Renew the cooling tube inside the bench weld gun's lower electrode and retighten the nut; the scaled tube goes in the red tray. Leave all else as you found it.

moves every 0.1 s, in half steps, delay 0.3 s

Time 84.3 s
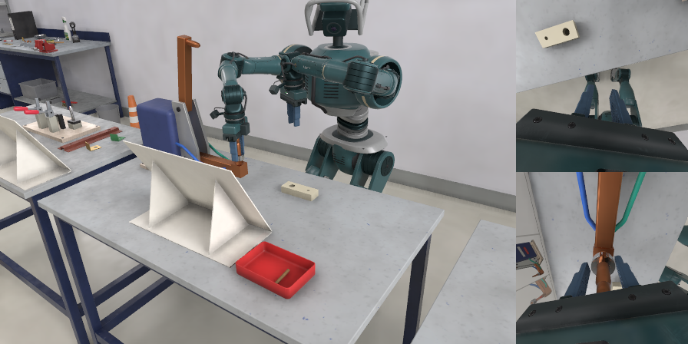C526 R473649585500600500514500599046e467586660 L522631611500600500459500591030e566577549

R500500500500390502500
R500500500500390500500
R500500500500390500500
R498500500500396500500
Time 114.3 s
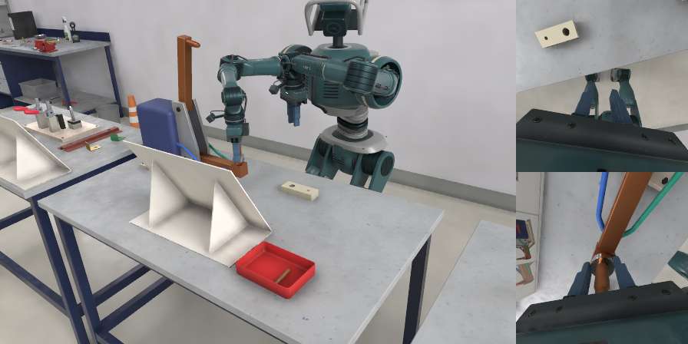C526 R473650585500600500525500597039e467588660 L522631611500600500459500591030e566577549

R503500493500612498500
R503500493498610500500e505488497
R501500494498610500500
R500500492498606500500
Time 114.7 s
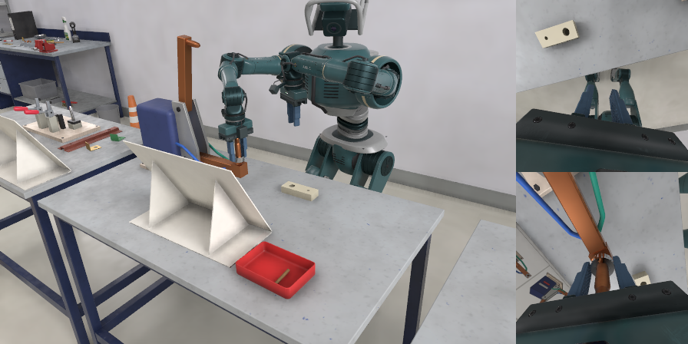C526 R473650586500600501588500548039e467586660 L522631611500600500459500591030e566577549

R500500492498582500500
R498500492498554500500
R498500492498540500500
R498500492498536500500e505490497
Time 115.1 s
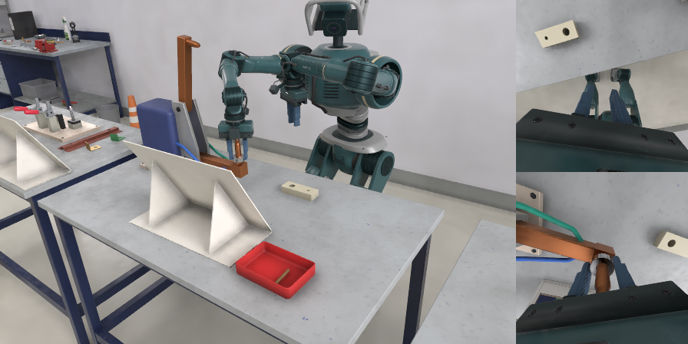C526 R473651586500600501596500472039e468584659 L522631611500600500459500591030e566577549

R498500492498536500500
R498500492498542500500
R496500493498568502500
R496500493498594502500
